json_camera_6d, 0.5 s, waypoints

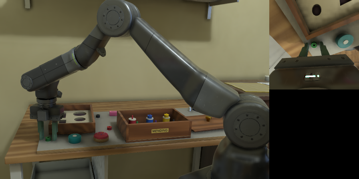R -323 176 945, -4 97 22, 99 6 -9, 39. Base. Camera 421, 4 -97 -22
{"arm": {"position": [-0.323, 0.176, 0.945], "rotation": [0.096, -0.215, 0.972, 0.995, 0.058, -0.085], "gripper": 0.039}, "base": [0.000, 0.000, 0.000]}

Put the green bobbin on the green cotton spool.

{"arm": {"position": [-0.324, 0.178, 0.946], "rotation": [0.096, -0.215, 0.972, 0.995, 0.059, -0.085], "gripper": 0.015}, "base": [0.000, 0.000, 0.000]}
